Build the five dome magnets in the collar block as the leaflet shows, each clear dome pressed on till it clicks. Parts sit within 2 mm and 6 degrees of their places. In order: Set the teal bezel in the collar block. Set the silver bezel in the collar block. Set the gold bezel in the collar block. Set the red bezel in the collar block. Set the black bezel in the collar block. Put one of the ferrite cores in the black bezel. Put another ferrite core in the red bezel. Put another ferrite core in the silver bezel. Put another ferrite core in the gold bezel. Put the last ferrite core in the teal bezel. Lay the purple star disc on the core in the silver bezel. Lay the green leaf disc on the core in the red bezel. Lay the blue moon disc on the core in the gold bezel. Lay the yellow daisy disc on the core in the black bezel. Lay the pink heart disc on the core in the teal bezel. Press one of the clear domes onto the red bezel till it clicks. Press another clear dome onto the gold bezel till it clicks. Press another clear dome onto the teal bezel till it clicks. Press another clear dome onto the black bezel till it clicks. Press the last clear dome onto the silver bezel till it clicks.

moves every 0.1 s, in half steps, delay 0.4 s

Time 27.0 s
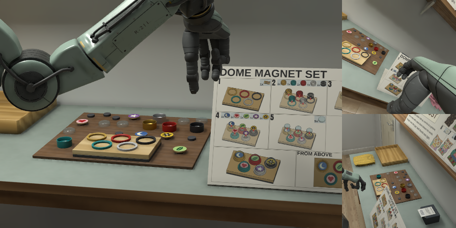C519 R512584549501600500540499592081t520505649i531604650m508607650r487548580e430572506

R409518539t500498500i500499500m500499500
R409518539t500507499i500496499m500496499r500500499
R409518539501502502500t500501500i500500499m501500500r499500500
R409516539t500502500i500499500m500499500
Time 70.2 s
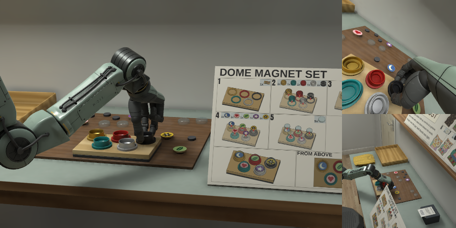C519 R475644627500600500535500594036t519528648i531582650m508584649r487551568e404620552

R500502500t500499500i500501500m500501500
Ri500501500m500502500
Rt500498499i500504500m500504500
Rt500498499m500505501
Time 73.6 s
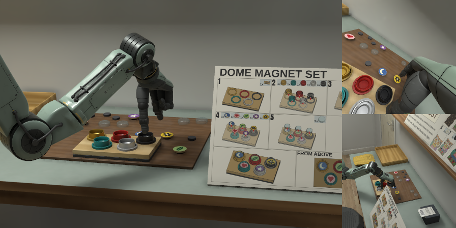C519 R481636630500600500536500593061t520502649i519611652m507552589r487548580e411617557

R527506512500510500500i500490496
R531506513500512500500t501505490i500490490
R531508513500512500500t501507495i502490485
R531508513499512498500t500508497i502491485
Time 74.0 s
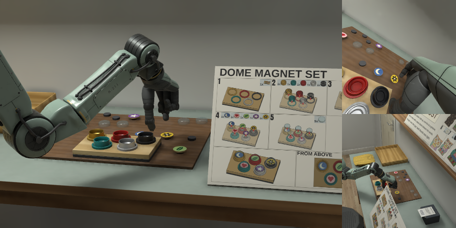C519 R486637631500600500541500591044t520516642i520608650m507552589r487548580e413616558

R531508513499512498500t500506499i502491490
R531508513501512497500t500501499i501491495
R531510513502512499500t500502500i500497499
R531512513500512500500t500502500i500497500
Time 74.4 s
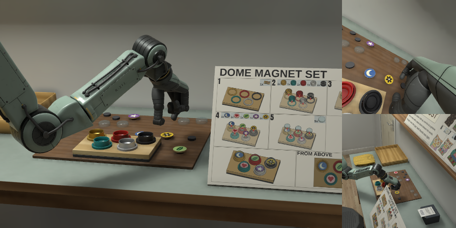C519 R493639634499600500548501587029t522525630i521593637m507552589r487548580e417614561

R531514511499512498500t500499500i500497500
R529516512501510497500t501500500i500499500
R524518509501510497500t501501499i501497499r500500499
R521518508500508500500t500501500i500499500r500500501
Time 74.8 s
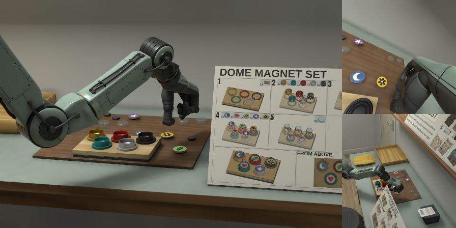C519 R500641637499600500556501583020t522529629i522585630m507552589r487548580e420612564

R517520508500506500500r500500501
R513520505501506497500t500504499i500496499m500500498r500500499
R508520503t500501500i500499500m500500501r500500499
R505518502500502500500i500501500m500500501r500500499
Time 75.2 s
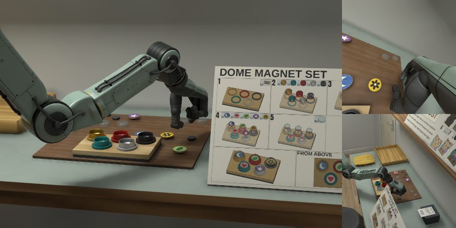C519 R506645640500600500563500578018t523530628i523582630m507552589r487548579e423610566

R503516501r500500501
R503514501i500501500
R503510501
R500506500
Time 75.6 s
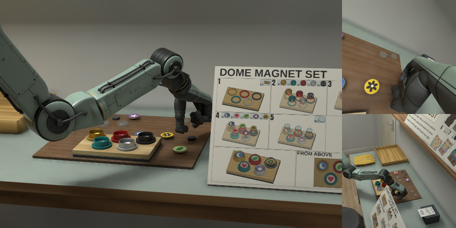C519 R508649641500600500565500576015t522532628i523580630m507552589r487548579e424609567

R500504500
R500504500
R500502500
hold
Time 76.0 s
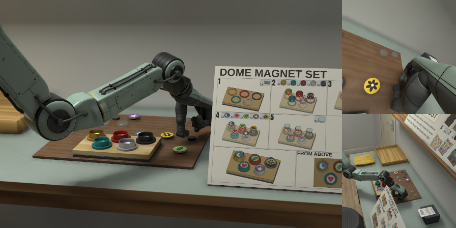C519 R509652641500600500566500576016t522531629i523582630m507552590r487548580e424609567

hold
hold
R500510500
R500520500500502500500t500502500i500499500
R499520498t500505500i500495500
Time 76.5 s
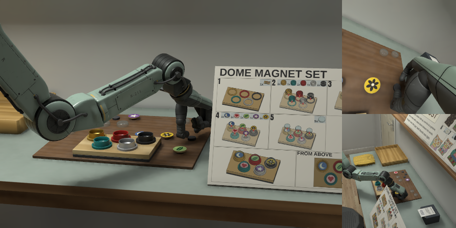C519 R509653641500600500566500576016t522531629i523582630m507552590r487548580e424609567

R500512500
R500506500i501495500
Ri501495500
R497504499t500501500
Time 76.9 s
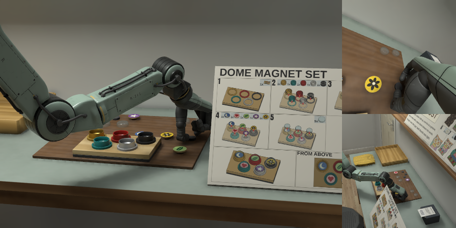C519 R509655641500600500566501575016t522531629i523582630m507552590r487548580e423609567

Rt500502500i500495500
Rt500499499i500499499
Rt500502498i500497498m500500497r500500497
R497502499t501505497i501494497m501500496r500500496
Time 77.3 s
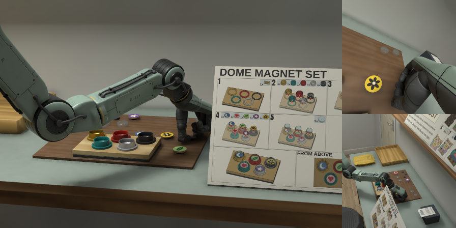C519 R509656641500600500566500575009t522536629i524577630m507552590r487548580e423609567

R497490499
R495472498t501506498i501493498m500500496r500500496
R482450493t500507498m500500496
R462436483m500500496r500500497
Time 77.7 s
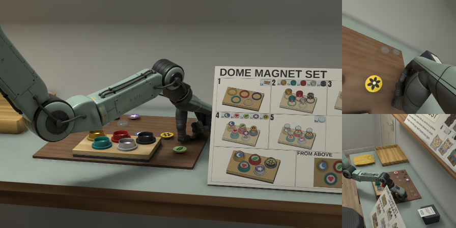C519 R509656641500600500566500575009t522536628i524575630m508552589r487548579e423610566

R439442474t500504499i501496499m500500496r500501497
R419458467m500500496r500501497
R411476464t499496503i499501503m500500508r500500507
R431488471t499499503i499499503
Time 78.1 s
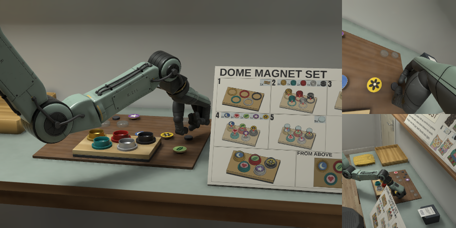C519 R507651640500600500566500575002t523540627i525570628m508552584r487549574e422610566

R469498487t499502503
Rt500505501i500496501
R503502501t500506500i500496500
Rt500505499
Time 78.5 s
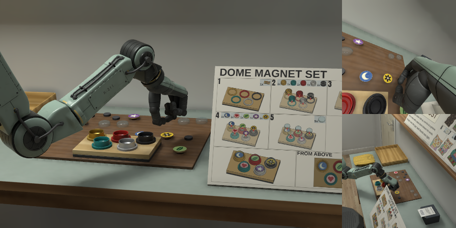C519 R489640632501600500566499575000t523542627i525568629m508551584r487549575e411616560

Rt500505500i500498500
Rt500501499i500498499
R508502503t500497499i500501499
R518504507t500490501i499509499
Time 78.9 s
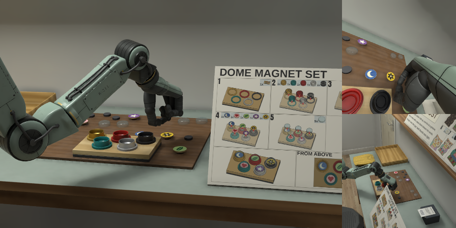C519 R487640632500600500566500575000t522547629i525564631m508552589r487549579e408617558

R538508517t500485500i498516500
R556510524t500486500i498515500
R566516528t500491500
R569522529t500496500
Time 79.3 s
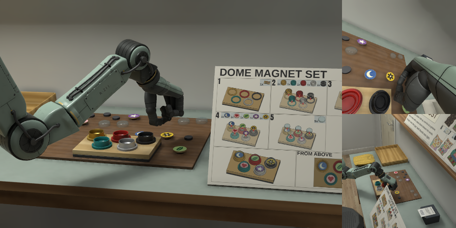C519 R488641632500600500566500575000t522546628i525564630m508552589r487549579e409617558

R555530522501500497500t500499500i500501500
R536536513
R518532507
R506520504
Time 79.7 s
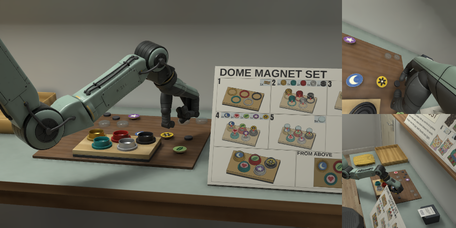C519 R501644638499600499566501575016t522532629i523581630m508552589r487549579e417613563

R500510500
R500504500
hold
hold
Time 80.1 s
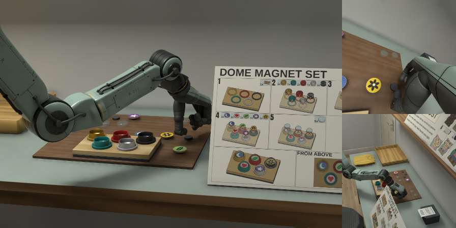C519 R508651641500600499566501575016t522531629i523581630m508552589r487549579e423610566

R495498504500502500500
R492496508500506500500
R494502507500506500500
R495510504
hold
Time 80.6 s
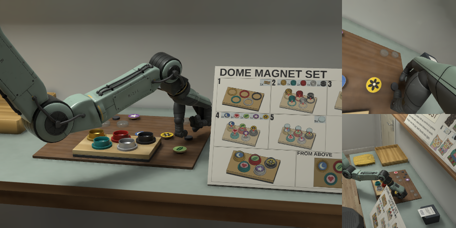C519 R508652641500600500566500575016t522531629i523581630m508552589r487549579e423610566

R500504500
hold
R500500500
R500500500
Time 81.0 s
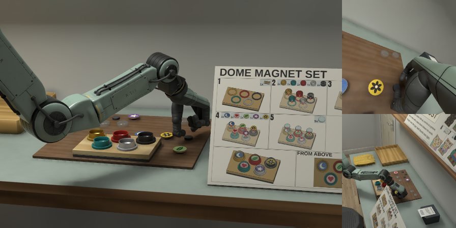C519 R507652642500600500568500573016t522531629i523581630m508552589r487549579e421610567

R500508500
R500518500500502500500t500502500i500498500
R500518500t500505500i500495500
R500514500
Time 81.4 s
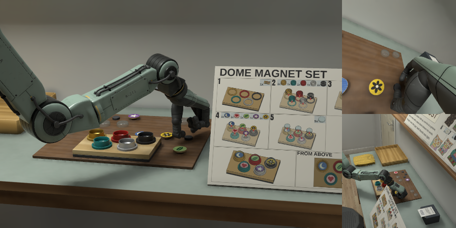C519 R507653642500600500568500573016t522531629i523581630m508552589r487549579e421610567

Ri500495500
Rt500502500i500495501
hold
Rt500498500i500499500
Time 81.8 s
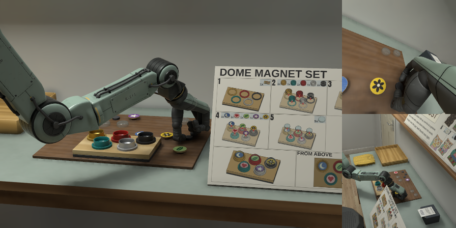C519 R507656642500600500569500572012t522534629i523578630m508552589r487549579e421611566

Rt501501498i501498498m500500499r500500499
Rt501504497i501495497m500500496r500500496
R497502499t501506497i501494497
R498490501m500500496r500500496
R497474499t500506498i501493498m500500496r500500497
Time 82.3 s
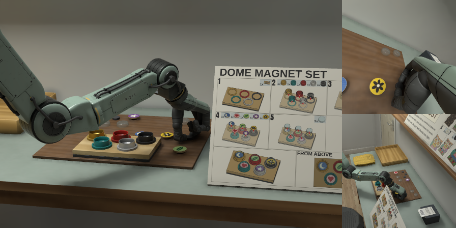C519 R507656642500600500569500572009t522536629i524575631m508552589r487549579e421611566

R483450492m500500496r500500497
R464436483t500507498i501492497m500500496r500501497
R443442472
R426456464m500500496r500501497
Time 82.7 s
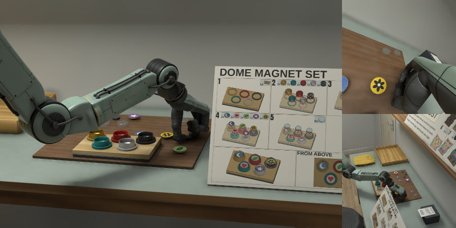C519 R506656642500600500569500572008t523536628i524574630m508552585r487549575e421611566

R418474461
R418486461m500501497r500501497
R427498466
R441506473
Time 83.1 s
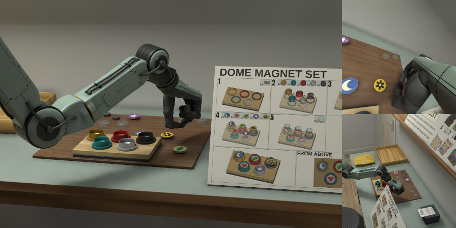C519 R499644638501600500569499572008t522536629i524574631m508552580r487550572e416613564

R462512482m500501499r500501499
R481512491
R492508497
hold
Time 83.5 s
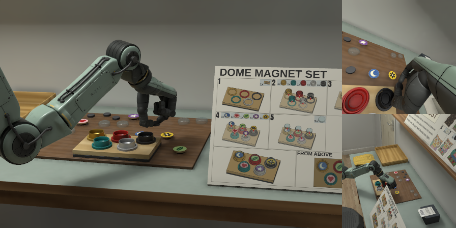C519 R482640630501600501569499572008t522536629i524574631m508553577r487551569e403619555

hold
hold
R500504500
R500512500t500506498i501494498
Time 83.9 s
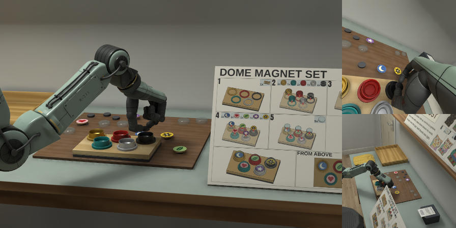C519 R476642627500600500569500572009t522536629i524574631m508554576r487552568e399621552

R500514500t500502499i500498499
R500510500t500499500i500501500
R500506500
Rt500498500i500501500
Rt500496500i499506500m500499506r500498505
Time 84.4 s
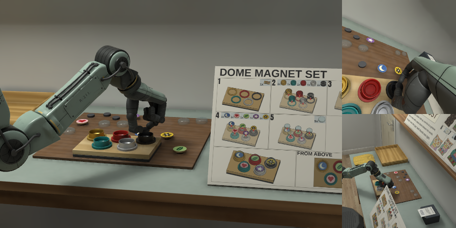C519 R476643627500600500569500572009t522536629i524574631m508554576r487552568e399621552

Rm500499507r500499506
Rt500498500m500500507r500499506
R498498501m500500507r500499506
R497492503t500499500i500502500m500500506r500499505
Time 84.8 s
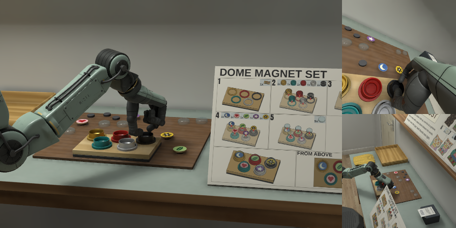C519 R476645627500600500569500572010t522535629i524575631m508554576r487552568e398621551

R491486510500504500500m500499505r500498505
R477486532500510500500r500499503
R461492551500516500500
R449500565500522500500
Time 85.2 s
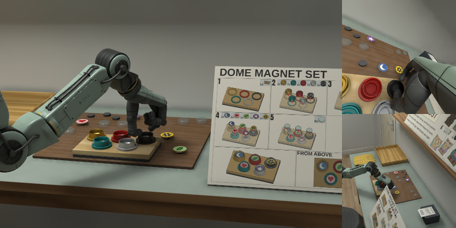C519 R476645627500600500569500572016t522532629i523580631m508553584r487550575e398621551

R442508573500526500500
R442518573500526500500
R448526568500524500500
R460532554500518500500
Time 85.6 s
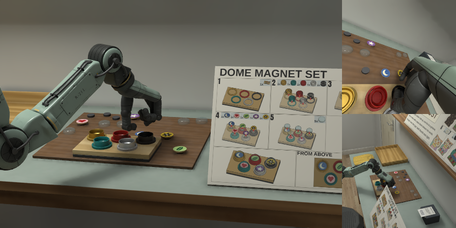C519 R471642634500600500574500567017t522531629i523582631m508552589r487548580e397621554

R471534539500512500500
R482530519
R492520508502502499500
hold
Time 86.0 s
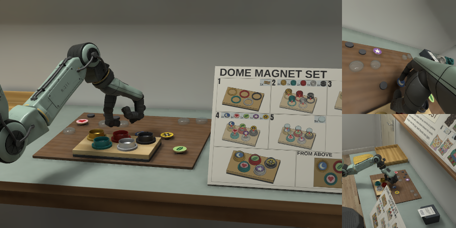C519 R459646649500600500586500551017t522531629i523582631m508552589r487548580e395620561

R500504500501500502500
hold
hold
R499508498
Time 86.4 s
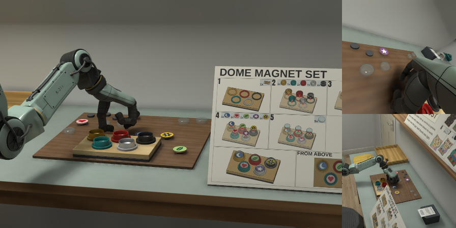C519 R455652655501600500589500546017t522531629i523582631m508552589r487548580e394619563

R499518498t500502500i500498500
R500518500t500505500i500495500
R500512500
Ri501495500
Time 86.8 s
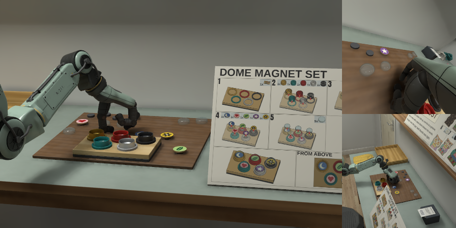C519 R455653655500600500589500546017t522531629i523582631m508552589r487548580e394619563

Ri501495500
Rt500501500i501495500
Rt500502500i500495500
Rt500499499i500499499
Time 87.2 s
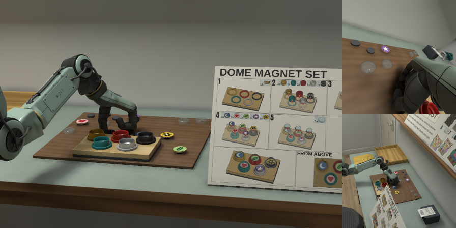C519 R455656655500600500589500546012t522534629i523578631m508552589r487548580e393620562

Rt501502498i501497498m500500498r500500498
Rt501505497i501494497m500500496r500500496
R500490500t501506498
R501472497t501507498i501493498m500500496r500500496
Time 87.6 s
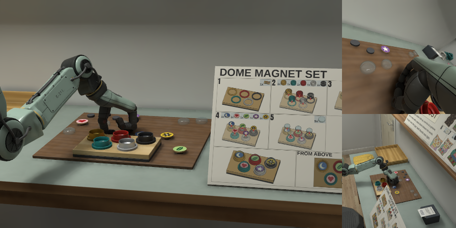C519 R455656655500600501589500546008t522536629i524575631m508552589r487548580e393620562

R504448483i501492497m500500496r500500497
R507434465t500507497m500500496r500500497
R511440439t500508497m500500496r500501497
R512458421
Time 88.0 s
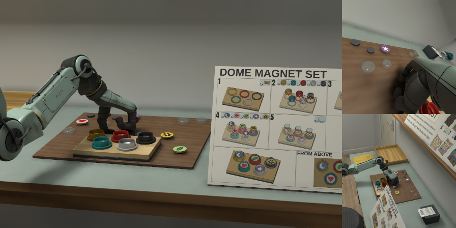C519 R454656655500600500589500546008t523536628i524574630m508552586r487548576e393620562

R512480421m500500496r500501497
R511496434
R508506457m500501497r500501497
R505510476
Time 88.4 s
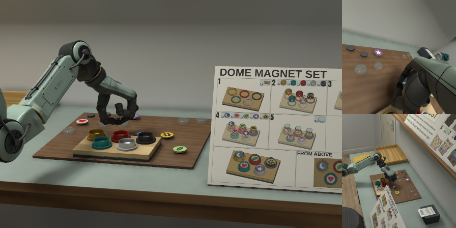C519 R456643647500600501589500546008t522536629i524574631m508552581r487549573e393620560

R502508490
Rm500501499r500502499
hold
hold
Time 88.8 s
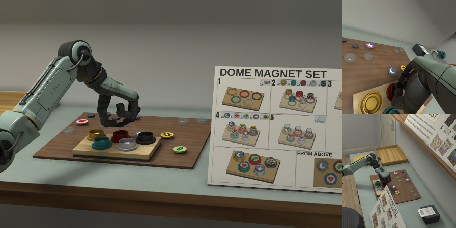C519 R458641633500600501589500546008t522536629i524574631m508553577r487550569e390622551

R498506501
R498512501t501506498i501494498
R498512501t500502499i500498499
R498510501t500499500i500501500
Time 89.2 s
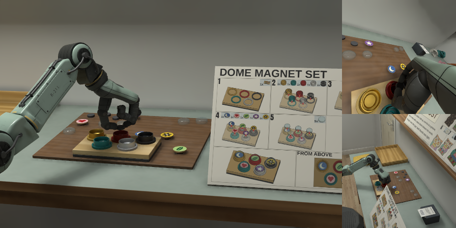C519 R458642631500600500589500546009t522536629i524574631m508554576r487552568e390622550

R500506500
Rt500498500i500502500m500500501r500500501
Rt500495500i499506500m500499506r500498505
Rt500496500m500499507r500499506
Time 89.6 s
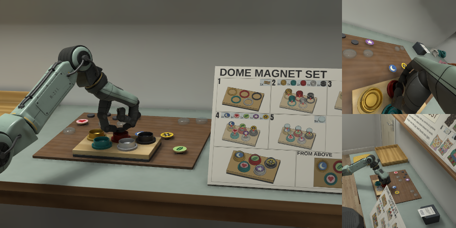C519 R458644632500600500589500546009t522536629i524574631m508554575r487552568e389622549

Rt500498500m500500507r500499506
R500498500m500500507r500499506
R498490505i500501500m500500506r500498505
R496482517t500499500m499499505r500498504
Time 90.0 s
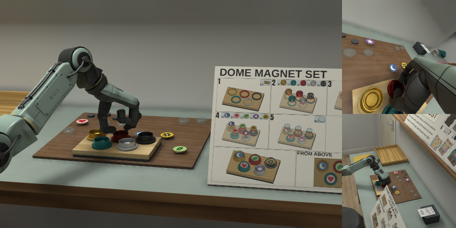C519 R458645632500600500589500546014t522533629i523578631m508553579r487551570e389622549

R495482544
R490486569500498500500r500500502
R487492588499496498500m500500501r500500501
R485498598500496500500
